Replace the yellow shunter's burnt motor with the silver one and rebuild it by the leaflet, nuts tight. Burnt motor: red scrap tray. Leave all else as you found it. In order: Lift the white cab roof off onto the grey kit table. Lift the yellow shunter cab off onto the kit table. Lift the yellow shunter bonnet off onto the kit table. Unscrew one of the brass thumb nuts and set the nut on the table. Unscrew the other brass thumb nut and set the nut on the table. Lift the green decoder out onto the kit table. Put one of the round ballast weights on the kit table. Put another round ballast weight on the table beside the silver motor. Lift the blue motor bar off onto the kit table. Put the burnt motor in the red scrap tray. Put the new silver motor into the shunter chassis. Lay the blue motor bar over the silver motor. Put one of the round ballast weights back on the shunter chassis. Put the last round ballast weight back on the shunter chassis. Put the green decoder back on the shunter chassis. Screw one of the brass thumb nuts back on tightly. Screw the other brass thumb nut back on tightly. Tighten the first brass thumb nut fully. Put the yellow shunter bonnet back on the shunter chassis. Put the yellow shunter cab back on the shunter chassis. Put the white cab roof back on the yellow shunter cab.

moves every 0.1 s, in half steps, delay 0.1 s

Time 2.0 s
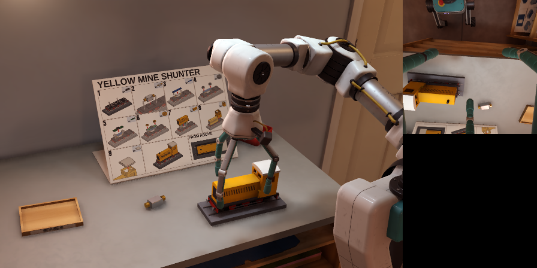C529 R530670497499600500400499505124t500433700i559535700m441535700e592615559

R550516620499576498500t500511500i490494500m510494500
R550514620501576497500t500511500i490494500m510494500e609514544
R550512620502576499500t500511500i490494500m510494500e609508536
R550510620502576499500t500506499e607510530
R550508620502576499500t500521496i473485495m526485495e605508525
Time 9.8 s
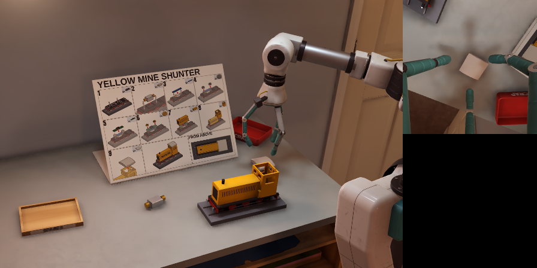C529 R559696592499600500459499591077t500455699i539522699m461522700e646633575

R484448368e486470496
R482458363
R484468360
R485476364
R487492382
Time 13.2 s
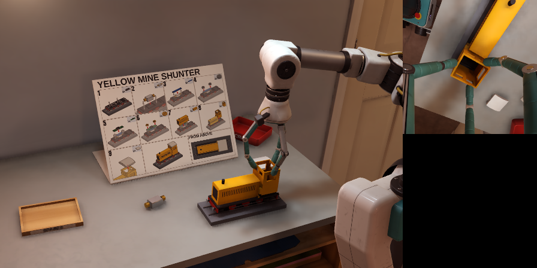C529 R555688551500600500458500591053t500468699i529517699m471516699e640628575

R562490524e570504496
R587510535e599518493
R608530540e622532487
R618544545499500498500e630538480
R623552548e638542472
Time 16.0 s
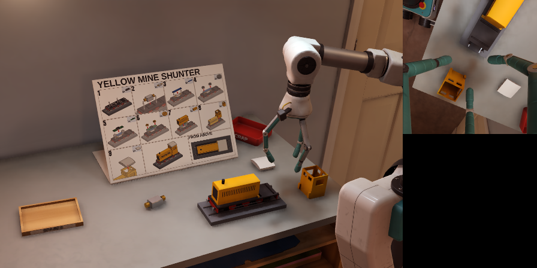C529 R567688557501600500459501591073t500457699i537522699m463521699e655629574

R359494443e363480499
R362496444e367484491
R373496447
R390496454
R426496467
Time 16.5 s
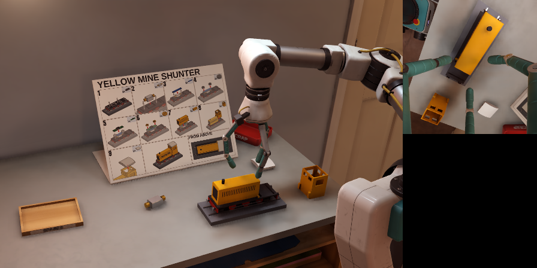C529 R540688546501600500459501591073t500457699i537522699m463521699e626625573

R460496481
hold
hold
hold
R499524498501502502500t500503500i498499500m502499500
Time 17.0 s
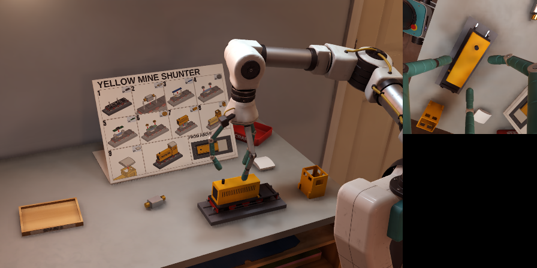C529 R533687543501600500459501591073t500457699i537522699m463521699e617625572

R499546498i496497500m504498500
R499560498t500508499i490494499m510494499
R499554498t500501500i499499500m502499500
R499534496m498501500
Ri505503501
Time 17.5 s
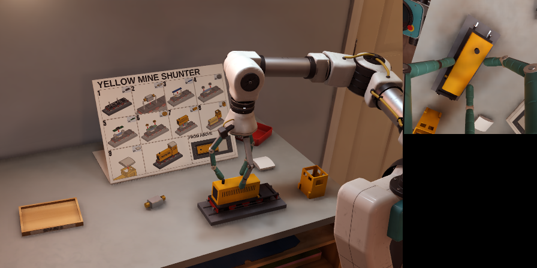C529 R533696544500600500459500591061t500462699i531518699m469518699e617629572

hold
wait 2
Rt500502500i497499500m502499500
Rt500508500i493496500m507496500
Rt500502500i497498500m503499500
Rt500506499i493495498m507496499
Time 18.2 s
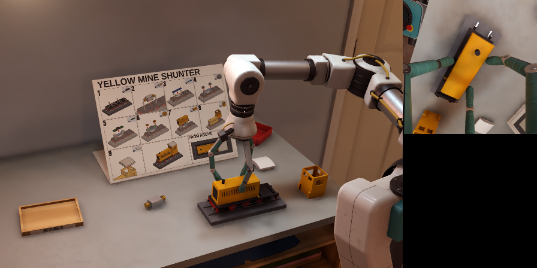C529 R533697544500600500459500591062t500463699i532519700m467519699e617630573

Rt500503500i497498500m502499500
Rt500504500i496498500m503498500
Rt500501500i499499500
Rt500505499i494496499m506496499
hold
Rt500507499i494495499m506496499
Ri496495499m504496499
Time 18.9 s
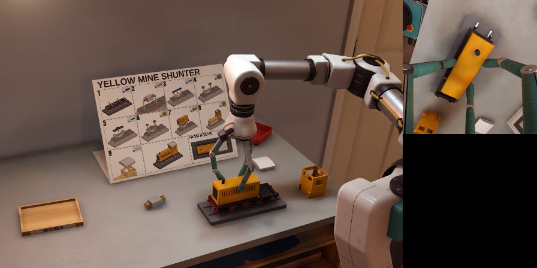C529 R533697544500600500459500591050t500466699i525516699m474516699e617630573

Ri497495499m503495499
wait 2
R499476496
R499454496
R499430496i498494499m502495499
R499418496
R496408495
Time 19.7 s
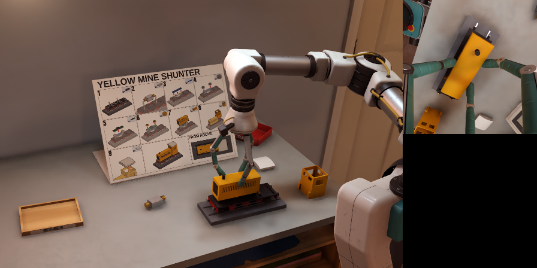C529 R533692543500600500459500591049t500466699i525515699m475516699e617628572

R491404492e489448485
R474416485i498495499m501495500
R454438475
R427478463
R402514452
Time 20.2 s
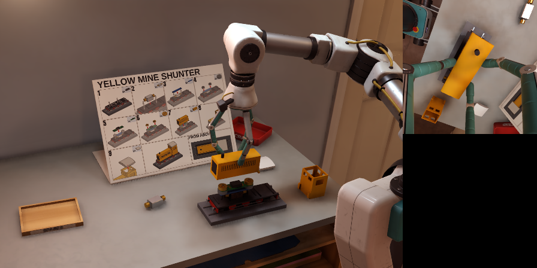C529 R530676542500600500459500591049t500466699i525515699m475515699e613619569

R385540445
R378552441
R374556438
R374558438
R377560439
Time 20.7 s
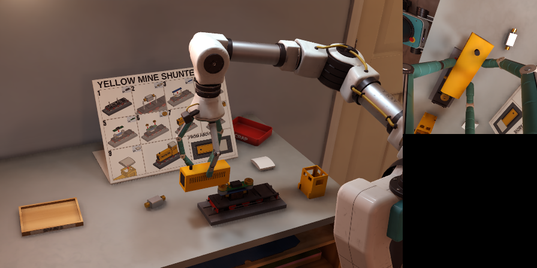C529 R509682532501600500459501591049t500466699i525515699m475515699e592621560

R377562439
R379564441
R380568442
R390574446
R404578451
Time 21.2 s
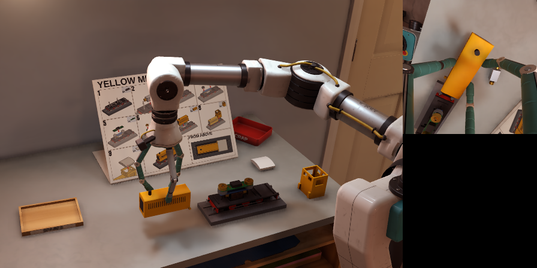C529 R485695521501600499459501591049t500466699i525515699m475515699e570628545

R432570466
R460556480
R484534490
hold
hold
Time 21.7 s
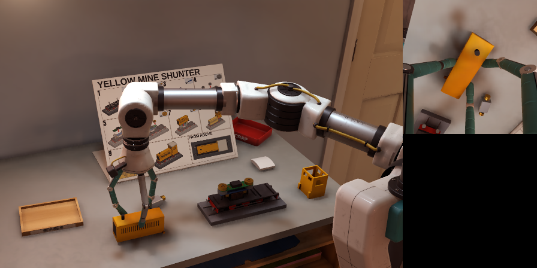C529 R471708514501600500459500591049t500466699i525515699m475515699e559636532

R502500499
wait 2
R502500499500498500500t500503500i500498500m501498500
Rt500501500i500501500m500501500
Rt500499500i501501500m499501500
R502496499t500498500i502501500m498501500
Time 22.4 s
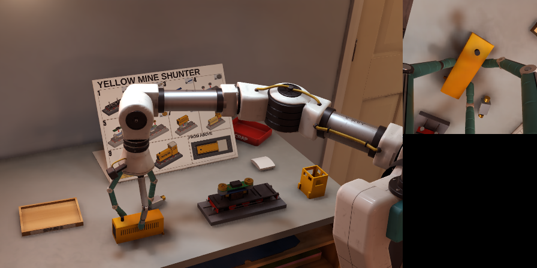C529 R471708514500600500459500591050t500465700i525515699m475515699e559636532

R502472499t500498500i503500500m497501500
R501448497t500497500i503501500m497501500
R501448497t500496500i506503500m494503500
Rt500498500
hold
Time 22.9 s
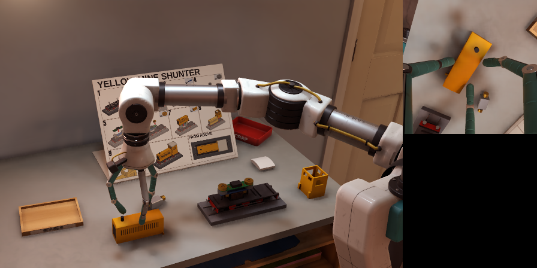C529 R471703515500600500459500591058t500462700i529517699m471518699e559634532

Rt500501500
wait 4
R502498499
R504498499
hold
hold
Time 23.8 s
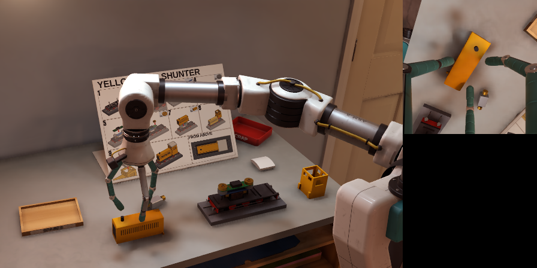C529 R471702515500600500459500591063t500461700i532519699m467519699e559633532

hold
R521490508500540500500t500503500i498499500m502498500
R544484517500578500500t500509500i493496500m507496500
R566478527500616500500t500512500i490494500m510494500
R575476530500632500500t500512500i490494500m510494500
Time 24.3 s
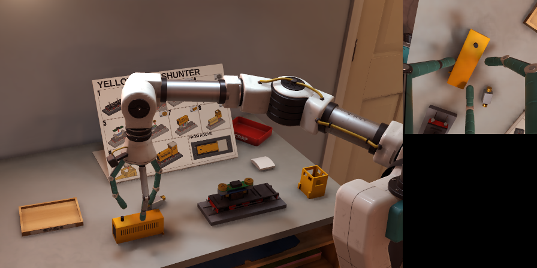C529 R473701516500600500473500596058t500465700i530518699m470518699e561632535

R580476531500640500500t500502500i499499500m501499500e564472567
R580478531499644498500t500506498i494496498m507496498e564472561
R580480531499644498500t500503500i499499500m502499500e569468557
R580480531499644498500t500504500i497498500m503498500e568472553
R580480533499644498500t500498501i502501501m498501501
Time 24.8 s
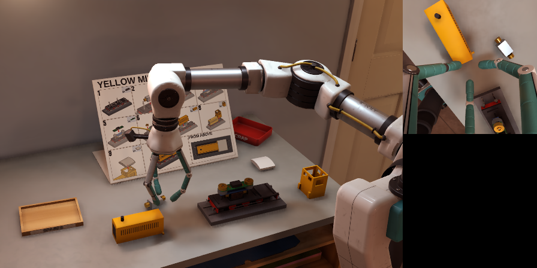C529 R488697522499600500561500579032t500478699i520511698m481511698e574626548

R580480533499646498500t500504499i495497499m505497499
R580478531499646498500t500501500i499500500m501499500
R580480531499646498500t500502500i498499500m502499500
R579480529499644498500t500504499i495497499m505497499
R578480531500644500500t500499500i500500501m499501501
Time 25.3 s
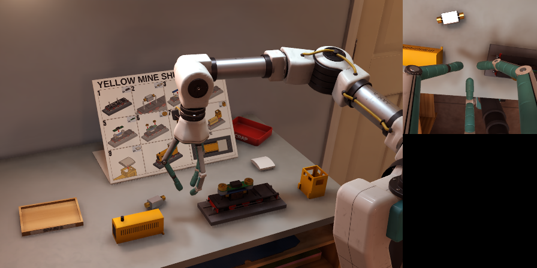C529 R504693529500600500600500493029t500479699i518511699m482510699e589620558

R577482529500644500500e577464529
R578482531499644498500
R580484531499646498500
R580484531499646498500
R580486531499646498500
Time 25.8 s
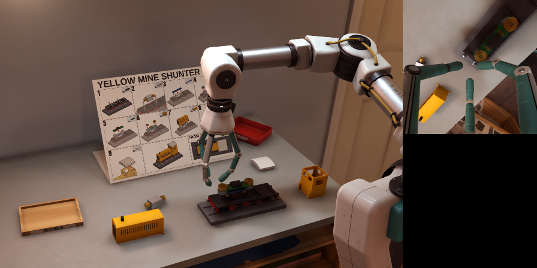C529 R520690536500600500549500413030t500479699i518511699m481511700e604613564

R579490529499644498500
R577494529500644500500
R575500530500642500500e580470505
R568510526500628500500
R558520523499610498500
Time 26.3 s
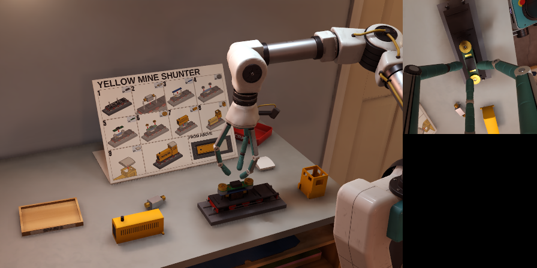C529 R535689542500600500454500411030t500479699i518511699m481511700e621607567

R538520513499574498500
R521514506
hold
R501500497500504500500
hold
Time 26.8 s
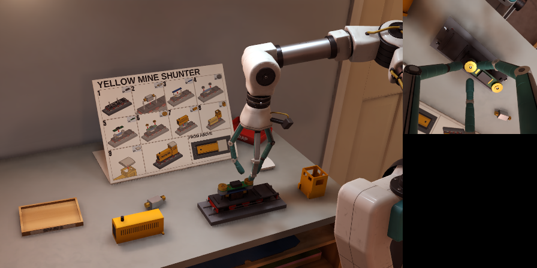C529 R543692546500600500417500444030t500479699i518511699m481511700e628605567

hold
R499498496500510500500
R499500496500522500500
R499500496500532500500
R499504496500534500500
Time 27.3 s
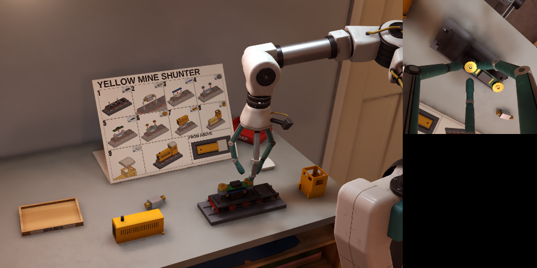C529 R543692546500600500415500448030t500479699i518511699m481511700e628605567

R499518496500526500500
R499530496
R499530496
hold
hold
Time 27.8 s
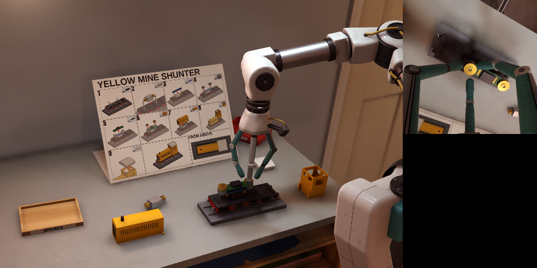C529 R543696546500600500407500462030t500479699i518511699m481511700e627606567

hold
hold
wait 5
Rt500504500i496497500m505497500
hold
Rt500504500i496497500m505497500
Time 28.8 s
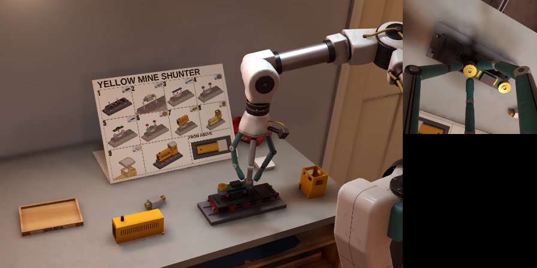C529 R543697545500600500407500462025t500481699i516509700m484510700e627607568

Rt500504501i499500500m501499500
Rt500503499i494497498m506496498
Rt500509496i486492494m514492494
R497498497t500515494i479488491m522488491
Rm522488491
R499498496500476500500i480488492
R501502497500432500500t500510497i485491495m515492494
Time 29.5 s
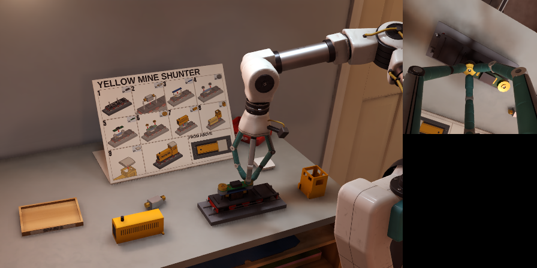C529 R543696545500600500408500462012t500488697i511507698m490505698e627606568

R501504497500388500500t500510497i484490494m516492494
R500504500500360500500t500511496i484489493m518492493e502530512
R500504500500350500500
R500504500502346499500
R500504500502346499500
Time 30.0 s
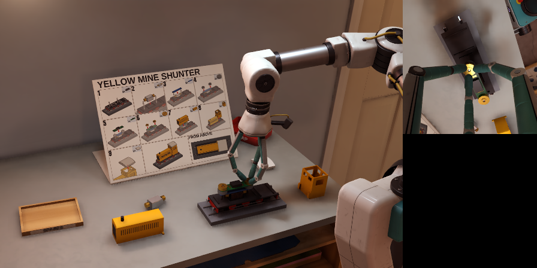C529 R543696545500600500460499408012t500487697i510508698m489504698e628610569

R498504501502346499500
R498504501502346499500
R498504501500346500500e499528511
R498504501500346500500
R497504499500344500500
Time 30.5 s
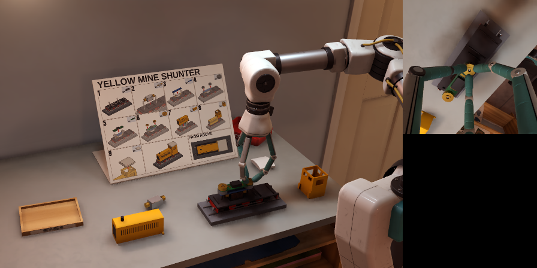C529 R543696545500600500559500419012t500488697i510508698m489505698e627616571

R497504499501344502500
R497504499501344502500
R497504499501346502500e500526506
R497504499501346502500
R497504499501346502500
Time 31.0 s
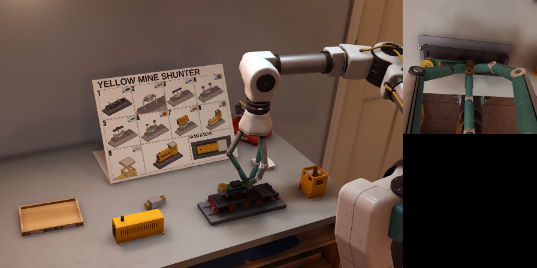C529 R543696545500600500599500510012t500487697i510508698m488505698e627621573

R497504497501346502500
R497504497501346502500e499522504
R497504497500346500500
R497504497500344500500
R497504497500344500500
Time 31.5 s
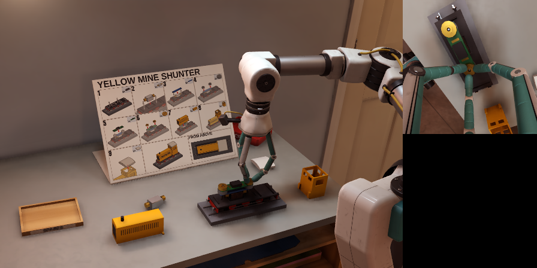C529 R543696546500600500542500591012t500487697i510508698m488505698e627625574

R499504496500344500500e504524505
R499504496500346500500
R499504496498346501500
R499504496498346501500e503520503
R499504496498346501500
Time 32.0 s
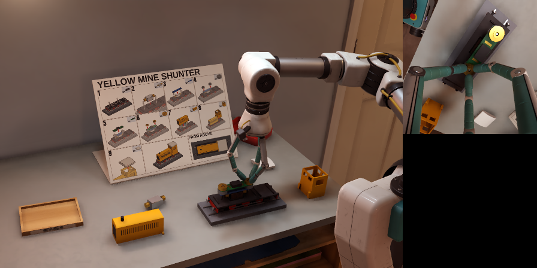C529 R543696546500600500442500582012t500487697i510507698m488504698e626629574

R499504496500346500500
R501504496500370500500
R501504496500414500500
hold
R501504497499484498500
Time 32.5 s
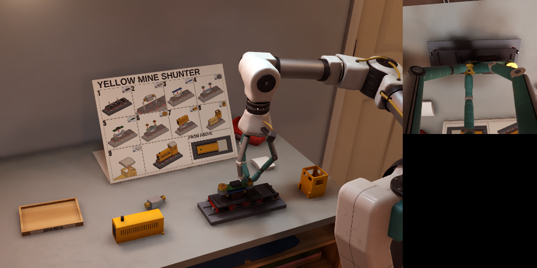C529 R543696545499600500400499510012t500487697i510507698m488504698e626631575

hold
hold
hold
R501494497
R501486497500508500500t500506498i489493495m512495495
R501486497500548500500t500498500i500499499m501501499e508486499
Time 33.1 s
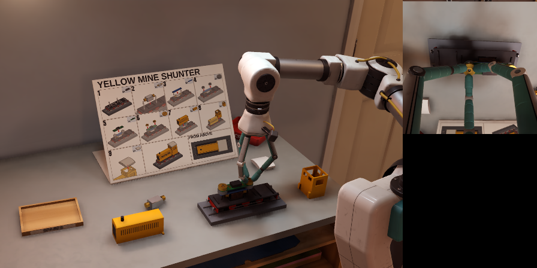C529 R543696546500600500400500506012t500487697i510507698m489505698e626632575

R501486497500596500500t500492502i507503501m494505501e506482498
R501488496500636500500t500491502i508504501m492506501e503480497
R499496496500654500500i508504502m492505502e501486497
R497498499500660500500
R499498498500662500500e506486498
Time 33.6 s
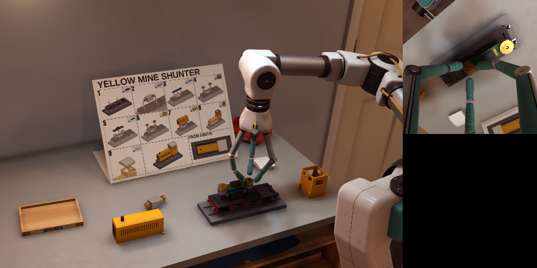C529 R543694545500600500428500570029t500479699i518511699m482511699e626628574

R499498498500662500500
R501498497500662500500
R499498496500662500500e505478496
R499498496500662500500
R499498496500662500500
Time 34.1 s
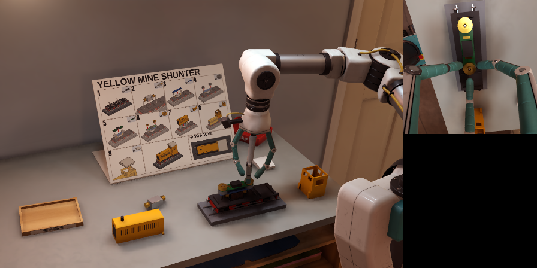C529 R543694546500600500530500595030t500479699i519511699m481511699e627625574

R499498496500662500500
R499498498500662500500e507478496
R499498498500662500500
R499498498500662500500
R499498496500662500500
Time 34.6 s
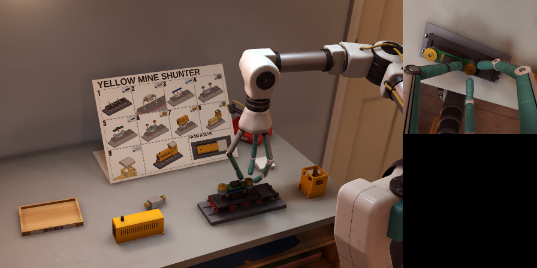C529 R543694546500600500599500516030t500479699i519511699m481511699e627620573

R499498496500664500500
R499498496500664500500e503470491
R501498496499662498500
R501498497499662498500
R501498497499662498500
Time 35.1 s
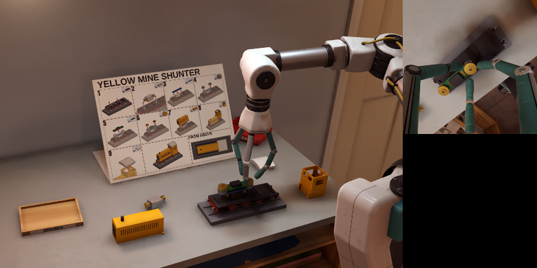C529 R543694545500600500559500419030t500479699i519511699m481511699e628615571

R499498498500662500500
R499498498502662499500e498470488
R499498496502662499500
R499500496500662500500e499466485
R499504498500654500500
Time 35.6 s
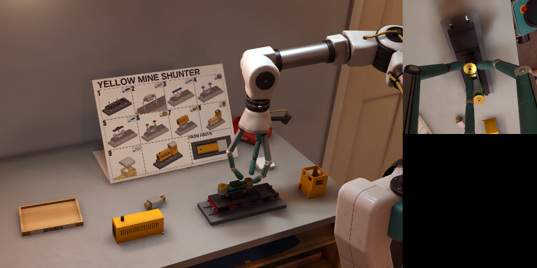C529 R543694545500600500454500411030t500479699i519511699m481511699e628609569

R499508498500614500500
R499510498500566500500
R499510496
hold
R499504496
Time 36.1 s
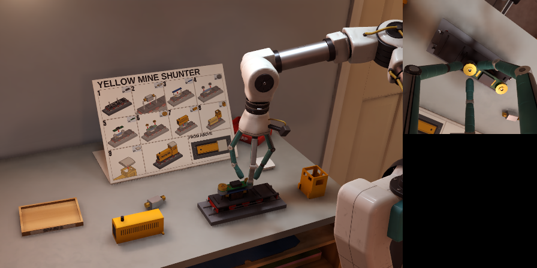C529 R543696546500600500411500454030t500479699i519511699m481511699e627605567

hold
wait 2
R501498497
hold
Rt500504500i496498500m504498500
hold
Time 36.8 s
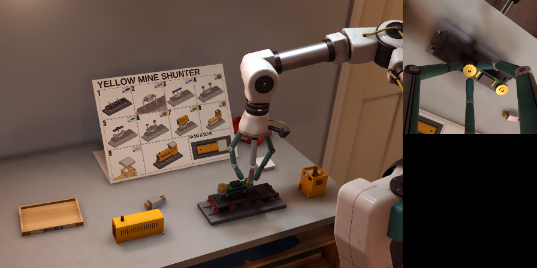C529 R543697545500600500411500454030t500479699i519511699m481511699e627605567

Rt500504500i496498500m504498500
Rt500504500i496498500m504498500
Rt500501500i499499500m501499500
Rt500504499i494496498m506496498
Rt500508497i488493495m511493495
Rt500511496i485492494m514492494
R499498496500476500500i486492495
R499498496500432500500
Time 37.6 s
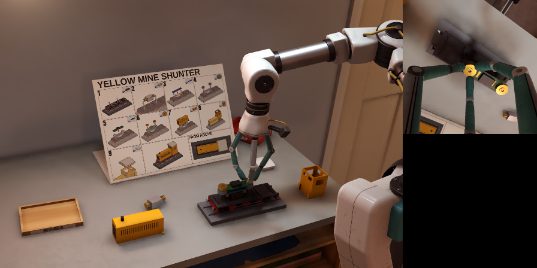C529 R543697546500600500411500454020t500484699i514508699m487508699e627605567

R499500498500390500500t500509497m512493496e506526513
R499502498500364500500t500503499i494497498m505497499
R500504500500352500500t500502499i495497498m506498498
R500504500500348500500t500503500i494495498m508497498
R500504500502348499500t500505499i492495497m509496497
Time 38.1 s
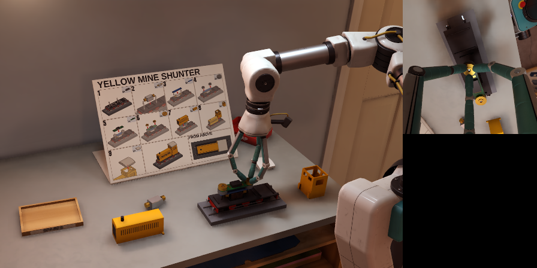C529 R543696545500600499468499405012t500487697i510507698m489505697e627609569

R500504500502348499500i491494497m510496497e499532511
R497504499502348499500t500505498i491494496
R497504499500348500500
R497504499500348500500e503530510
R497504499500348500500
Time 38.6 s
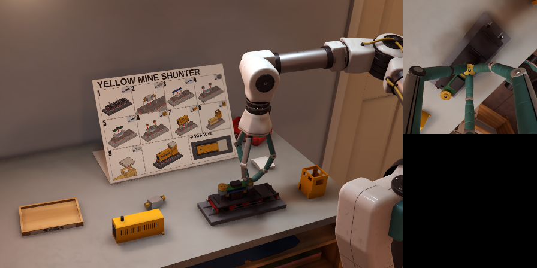C529 R543696545500600500564500423012t500488697i510507698m489506698e627615571

R497504499500348500500
R497504499500348500500
R497504499501348502500e504524507
R497504499501346502500
R497504499501346502500
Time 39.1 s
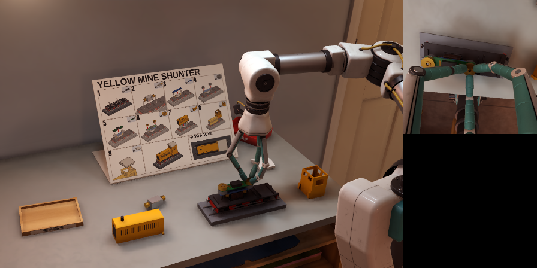C529 R543696545500600500599500515012t500488697i510508698m489506698e627620572

R497504499500346500500
R497504499500348500500
R497504499500348500500e502524506
R497504499500348500500
R497504497500348500500
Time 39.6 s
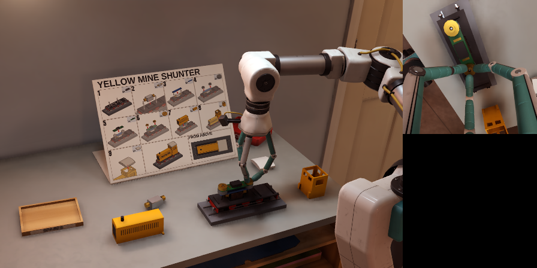C529 R543696546500600500537500593012t500488697i510508698m489505698e627624573

R497504497500348500500t500505499
R499504496500348500500e506520504
R499504496498348501500
R499504496498348501500
R499504496500346500500
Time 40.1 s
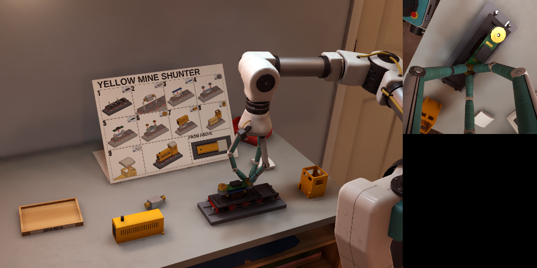C529 R543696546500600500440500580012t500488697i510508698m489506698e626628574

R499504496500346500500e501522504
R499504496500372500500
R499504498500416500500
hold
hold
